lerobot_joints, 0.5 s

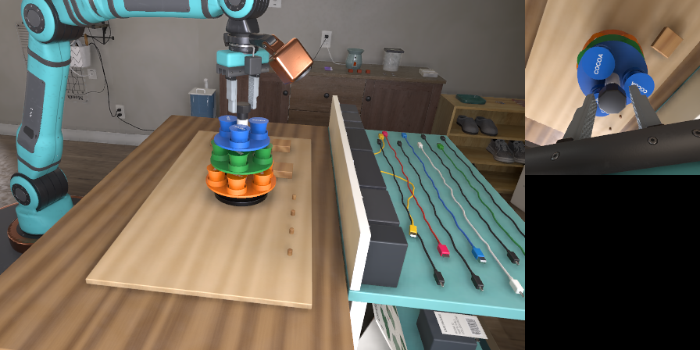R joints 22 17 70 0 93 28, 772 -291 241, 0 0 -100, 77 64 0, 46. Camera 820 -1137 492, 0 89 -45, 100 2 4
{"j1.pos": 22.4, "j2.pos": 17.3, "j3.pos": 69.6, "j4.pos": 0.2, "j5.pos": 93.1, "j6.pos": 27.6, "grip.pos": 41}

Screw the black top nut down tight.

{"j1.pos": 22.3, "j2.pos": 17.3, "j3.pos": 69.6, "j4.pos": -0.3, "j5.pos": 93.1, "j6.pos": -43.9, "grip.pos": 41}
